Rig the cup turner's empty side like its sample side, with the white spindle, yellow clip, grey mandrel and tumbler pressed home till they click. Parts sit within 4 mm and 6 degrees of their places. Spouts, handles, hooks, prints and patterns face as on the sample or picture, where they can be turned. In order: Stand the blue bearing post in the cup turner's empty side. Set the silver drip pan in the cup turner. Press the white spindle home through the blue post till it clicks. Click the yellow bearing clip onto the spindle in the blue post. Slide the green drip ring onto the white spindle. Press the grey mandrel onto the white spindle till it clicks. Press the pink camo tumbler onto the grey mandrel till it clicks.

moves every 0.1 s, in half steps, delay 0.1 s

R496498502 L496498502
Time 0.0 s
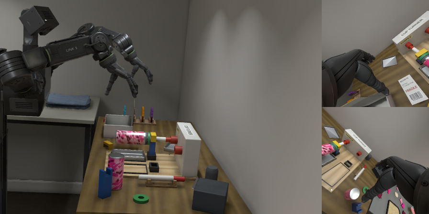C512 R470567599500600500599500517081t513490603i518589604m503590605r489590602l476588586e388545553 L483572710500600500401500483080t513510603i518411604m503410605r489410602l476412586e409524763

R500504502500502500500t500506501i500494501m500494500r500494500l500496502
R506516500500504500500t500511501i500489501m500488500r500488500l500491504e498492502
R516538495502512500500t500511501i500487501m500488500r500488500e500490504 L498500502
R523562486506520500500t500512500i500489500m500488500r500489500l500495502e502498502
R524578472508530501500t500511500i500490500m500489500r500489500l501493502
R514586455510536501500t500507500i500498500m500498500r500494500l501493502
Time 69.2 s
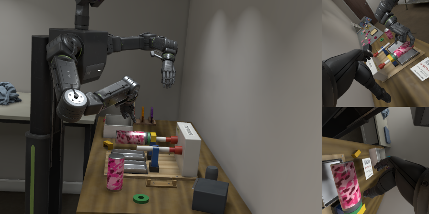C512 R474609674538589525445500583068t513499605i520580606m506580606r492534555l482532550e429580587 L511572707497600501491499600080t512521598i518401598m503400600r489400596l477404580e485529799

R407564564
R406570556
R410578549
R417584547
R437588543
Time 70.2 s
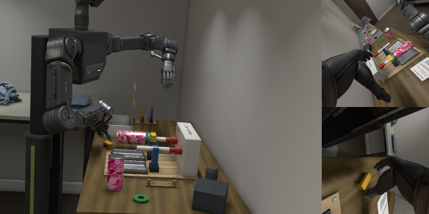C512 R447640697539587531438500578068t513499605i520580606m506580606r492534555l482532550e415597600 L511572707497600500491499600080t512521598i518401598m503400600r489400596l477404580e485529799

hold
hold
R500504502t500503500i500499500m499498500
R502512504i500497500m499496500
R507524507502498500500t500503500i500497500
R509532511t500510500i500496500m500496499l500501500
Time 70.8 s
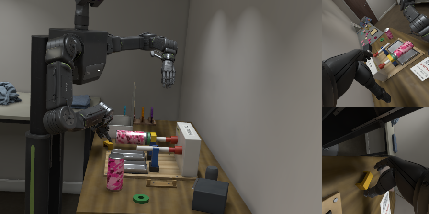C512 R447642697539587531438500578065t513501605i520579606m505578606r492534555l482532550e415597601 L511572707497600500491499600080t512521598i518401598m503400600r489400596l477404580e485529799

R511534511t500501500i500499500m500499500
R511530509
R509522507m500501500l500500501
R504516506
hold
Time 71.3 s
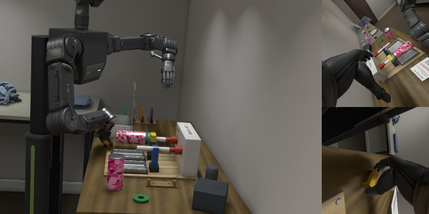C512 R450648700539586532437500577060t513504605i520576606m505576605r492534555l482533550e417599604 L511572707497600500491499600080t512521598i518401598m503400600r489400596l477404580e485529799

hold
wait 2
Rt500505500i500496500m500494500
Rt500511500i500491500m500489500
Rt500512500i500490500m500488500
Rt500502500i500490500m500495500
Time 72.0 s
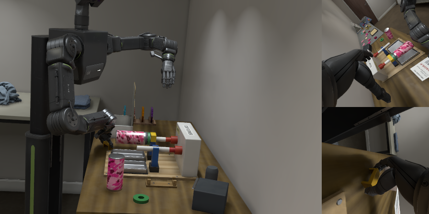C512 R450650700539586532437500578051t513508605i520572606m505570605r492534555l482533550e417599604 L511572707497600500491499600080t512521598i518401598m503400600r489400596l477404580e485529799

Rt500508499i500498499m500496499l500500499
Rt502528495i499491499m500489497r500500498l500500498
Rt504545486i498483497m500481494
Rt504546483i498479496m500478493r500500497l501500498
Rt504547481i498475494m499474491l501501498
